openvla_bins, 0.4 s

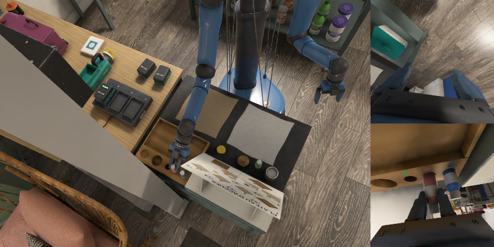R -53 215 1385, -26 88 40, 86 40 -31, 29. L 722 -121 1431, 15 61 78, 99 -9 -12, 94. Base. Camera 2278, -14 -38 -91

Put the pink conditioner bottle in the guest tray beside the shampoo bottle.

130 134 141 128 128 128 63 128 128 128 128 128 128 255 128 128 128
